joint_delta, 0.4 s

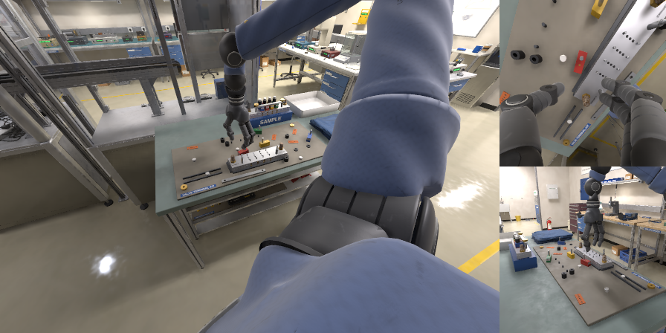R joints -21 126 10 122 -59 20 -44, 580 -516 124, 0 0 -100, -100 -3 0, 63, tips 0 -44 176, 15 42 178, -15 42 178. Torso joints 596. Base. Head -48 44. Camera 109 -69 586, 48 -53 -70, -74 -67 0

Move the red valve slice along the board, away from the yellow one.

R499522454484544500053501t500500500i500500500m500500500 B500500500 E500500
